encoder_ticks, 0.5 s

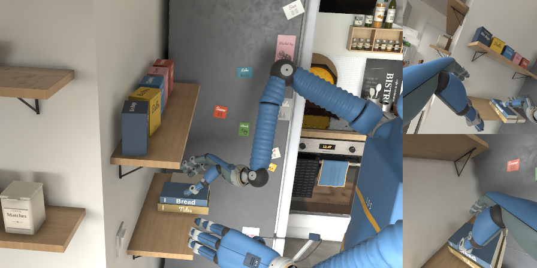R joints 119 11 25 114 41 84 26, 783 -276 120, 81 3 -59, 26 -92 30, 119, tips 33 12 201, 37 156 200, 7 157 200, -26 153 195. L joints 141 51 0 126 -74 47 48, 623 232 225, 27 -87 -41, -92 -11 -37, 154, tips 26 17 196, 37 -167 199, 7 -168 200, -22 -169 194. Torso joints 405. Camera 663 1301 992, 4 -92 -38, -100 -7 5
3402,2170,2338,3350,2511,3009,2339,119,33,12,201,37,156,200,7,157,200,-26,153,195,3655,2629,2052,3484,1209,2584,2594,154,26,17,196,37,-167,199,7,-168,200,-22,-169,194,405

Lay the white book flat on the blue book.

3454,2288,2236,3405,2409,2956,2364,138,27,-6,198,37,157,200,7,157,200,-23,158,194,3654,2629,2053,3483,1210,2584,2595,154,26,17,196,37,-167,199,7,-168,200,-22,-169,194,405
